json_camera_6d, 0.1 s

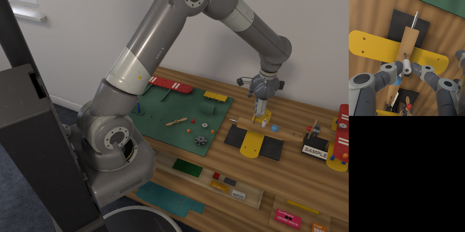R 337 -24 1047, 3 70 72, 20 -71 68, 10, tips 0 -18 176, 30 95 176, 0 15 178, -30 104 173. Base. Camera 1636, -2 -74 -67
{"arm": {"position": [0.337, -0.024, 1.047], "rotation": [-0.980, -0.121, 0.160, 0.198, -0.707, 0.679], "gripper": 0.010, "thumb": [0.000, -0.018, 0.176], "index": [0.030, 0.095, 0.176], "middle": [0.000, 0.015, 0.178], "ring": [-0.030, 0.104, 0.173]}, "base": [0.000, 0.000, 0.000]}

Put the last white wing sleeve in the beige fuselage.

{"arm": {"position": [0.337, -0.021, 1.050], "rotation": [-0.980, -0.120, 0.160, 0.197, -0.708, 0.678], "gripper": 0.000, "thumb": [0.000, -0.008, 0.172], "index": [0.030, 0.095, 0.176], "middle": [0.000, 0.000, 0.172], "ring": [-0.030, 0.109, 0.170]}, "base": [0.000, 0.000, 0.000]}
